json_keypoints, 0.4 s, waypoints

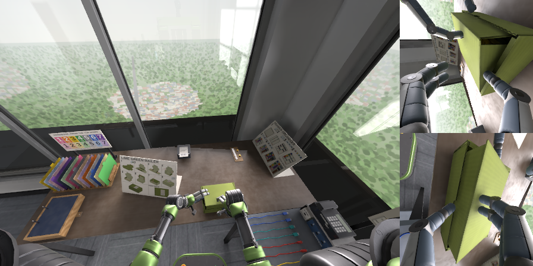R 416 -149 111, 44 25 -86, 77 39 51, 42, tips 0 -29 146, 12 32 147, -12 29 147. L 471 -39 127, 41 -85 -32, -6 33 -94, 64, tips 0 41 145, 12 -41 147, -12 -40 146. Base. Camera 113 -2 1031, 73 -2 -69, -2 -100 0
{"right": {"points": [362.9, -179.5, 214.6, 391.7, -161.2, 95.4, 439.8, -136.9, 127.1], "thumb": [0.0, -29.2, 145.5], "index": [11.5, 31.6, 147.4], "middle": [-11.5, 29.0, 146.7]}, "left": {"points": [421.7, 63.1, 166.3, 468.3, -25.3, 87.7, 473.3, -53.1, 167.1], "thumb": [0.0, 41.0, 145.4], "index": [11.5, -40.5, 146.8], "middle": [-11.5, -40.3, 146.5]}, "base": [0.0, 0.0, 0.000]}

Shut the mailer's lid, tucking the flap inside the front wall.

{"right": {"points": [369.1, -175.8, 196.8, 393.4, -159.5, 77.2, 437.2, -137.1, 101.8], "thumb": [0.0, -29.3, 145.7], "index": [11.5, 19.6, 145.1], "middle": [-11.5, 27.6, 146.1]}, "left": {"points": [410.1, 100.5, 193.4, 457.0, 9.0, 123.5, 461.0, -12.6, 185.2], "thumb": [0.0, 28.7, 144.5], "index": [11.5, -29.4, 146.3], "middle": [-11.5, -29.1, 146.6]}, "base": [0.5, 0.2, 0.000]}
